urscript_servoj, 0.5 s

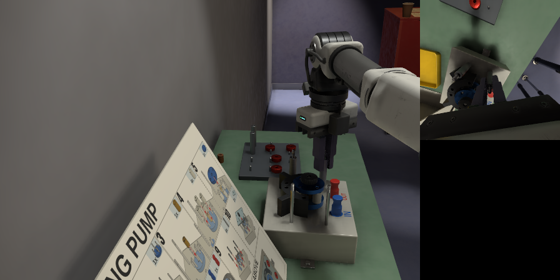R joints -58 98 79 133 76 93 -22, 577 -54 962, 0 1 -100, -81 -59 -1, 13. Torso joints 621. Base. Camera 645 715 1348, 19 -90 -40, -98 -18 -5
servoj([-1.0179, 1.7178, 1.3730, 2.3221, 1.3325, 1.6199, -0.3826])
rq_move(226)
set_torso([0.621])
set_base([0.000, 0.000, 0.0000])

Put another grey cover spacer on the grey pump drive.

servoj([-1.0189, 1.7180, 1.3730, 2.3220, 1.3324, 1.6200, -0.3816])
rq_move(191)
set_base([0.000, 0.000, -0.0001])
